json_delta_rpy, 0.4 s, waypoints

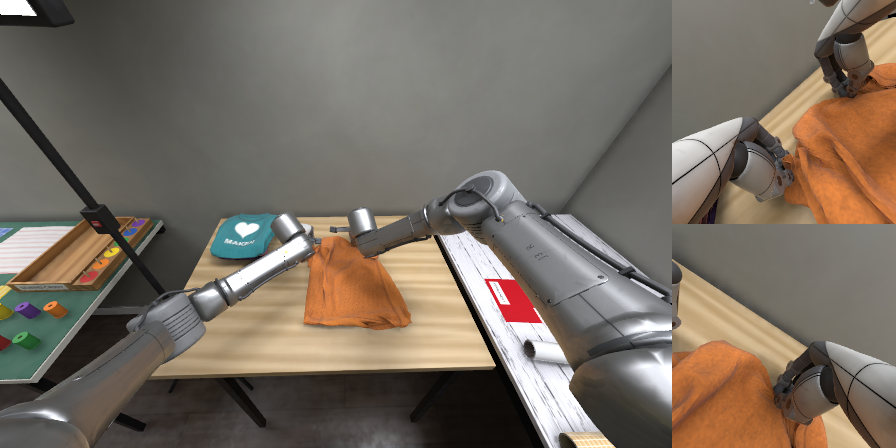R 797 -94 19, 2 -1 -100, 99 -14 2, 0, tips 19 49 131, 26 61 135, 6 59 134, -11 57 131. L 767 84 21, 2 0 -100, -98 18 -2, 0, tips 18 -48 131, 25 -62 136, 7 -56 133, -11 -55 132. Base. Camera 143 -2 675, 76 -2 -65, -3 -100 0

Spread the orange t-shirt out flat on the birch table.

{"right": {"position": {"x": 2.4, "y": -7.5, "z": 15.2}, "rotation": {"roll": 0.4, "pitch": 0.2, "yaw": 0.4}, "thumb": {"thumb_x": 1.0, "thumb_y": 12.7, "thumb_z": -6.1}, "index": {"index_x": -3.0, "index_y": -13.0, "index_z": -5.0}, "middle": {"middle_x": 0.1, "middle_y": -3.6, "middle_z": -2.0}, "ring": {"ring_x": 0.0, "ring_y": -1.0, "ring_z": 0.0}}, "left": {"position": {"x": 2.1, "y": 1.2, "z": 14.3}, "rotation": {"roll": -0.1, "pitch": -0.1, "yaw": -0.3}, "thumb": {"thumb_x": 1.1, "thumb_y": -14.2, "thumb_z": -6.1}, "index": {"index_x": -3.0, "index_y": 15.0, "index_z": -6.0}, "middle": {"middle_x": -0.1, "middle_y": 1.7, "middle_z": -0.8}, "ring": {"ring_x": 0.0, "ring_y": -1.1, "ring_z": 0.0}}, "base": {"forward": 0.5, "left": 0.4, "turn_left": 0.0}}
